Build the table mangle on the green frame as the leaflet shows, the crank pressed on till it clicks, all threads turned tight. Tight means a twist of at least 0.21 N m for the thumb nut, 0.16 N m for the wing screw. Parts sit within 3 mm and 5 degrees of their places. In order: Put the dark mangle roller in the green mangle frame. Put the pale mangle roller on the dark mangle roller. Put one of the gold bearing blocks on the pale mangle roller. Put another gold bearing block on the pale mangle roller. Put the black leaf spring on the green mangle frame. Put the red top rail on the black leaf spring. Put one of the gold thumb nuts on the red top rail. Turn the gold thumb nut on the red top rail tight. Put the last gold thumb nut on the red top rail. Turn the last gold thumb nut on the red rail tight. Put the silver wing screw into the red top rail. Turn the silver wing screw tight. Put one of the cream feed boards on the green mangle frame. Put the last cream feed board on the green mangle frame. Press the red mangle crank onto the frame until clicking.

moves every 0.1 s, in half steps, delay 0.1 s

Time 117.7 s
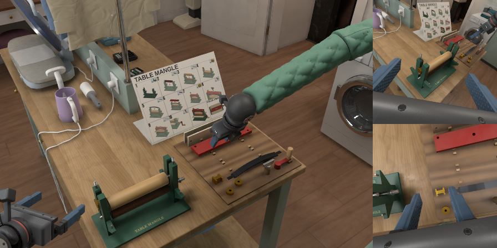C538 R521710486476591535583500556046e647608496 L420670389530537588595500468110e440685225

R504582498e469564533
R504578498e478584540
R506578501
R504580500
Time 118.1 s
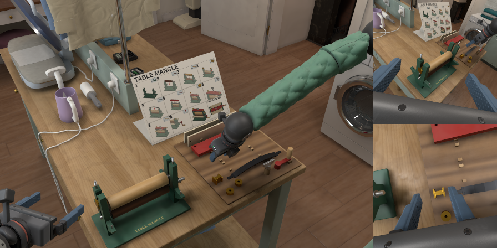C538 R521728486477591535583500556046e643620502 L420671389530537588595500468110e440685225

R502572498e462544516
R502546498
R502514498
hold
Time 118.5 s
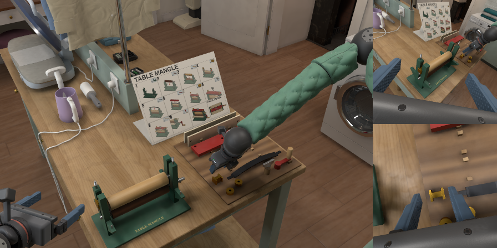C538 R521740486476591535583500556046e638629505 L420670389530537588595500468110e440685225

hold
hold
hold
R502498502
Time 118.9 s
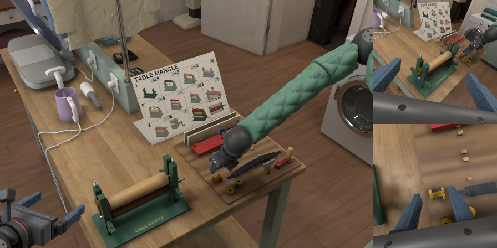C538 R521740486476591535583500556046e638629506 L420670389530537588595500468110e440685225

hold
R502498500
hold
hold
R504524498e487534511
